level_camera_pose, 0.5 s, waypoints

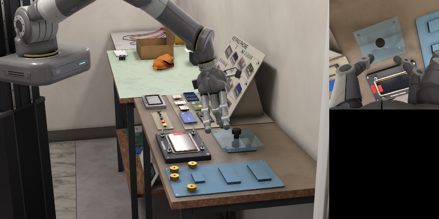R 180 625 1745, 26 96 -4, -21 1 -98, 53, tips 0 -40 176, 30 125 157, 0 37 178, -30 125 157. Camera 1523, -1 32 95, 100 2 0
R545656686526596496479501402053t500500500i500500500m500500500r500500500

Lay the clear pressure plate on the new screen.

R555657687532595505512501401052
